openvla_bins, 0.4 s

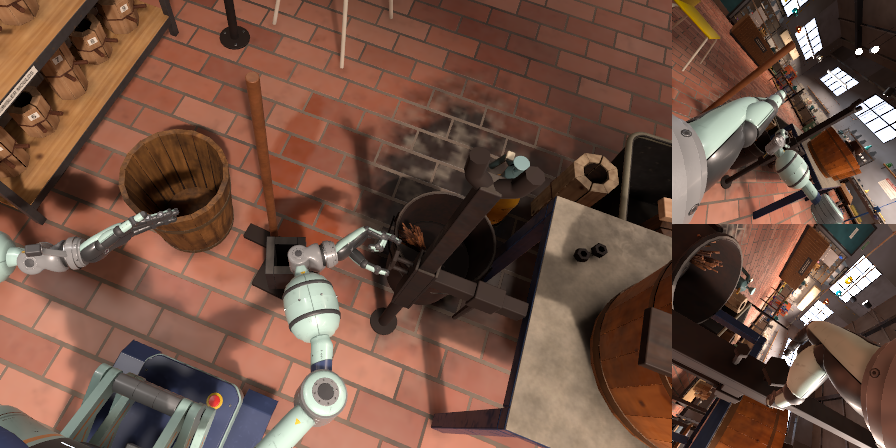R 132 77 1153, 92 37 -10, 39 -85 36, 47, tips 15 3 124, 15 88 125, 6 43 75, -10 40 67. L -370 63 946, 89 44 -13, -45 80 -40, 28, tips 55 -104 75, 26 -140 101, 5 -154 102, -18 -145 97. Camera 1719, 7 -39 -92

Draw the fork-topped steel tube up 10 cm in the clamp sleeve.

133 130 128 128 128 128 92 128 135 128 128 122 128 128 128 127 128 128 128 128 128 128 128 128 128 76 128 128 128 128 128 128 128 128 128 128 128 128
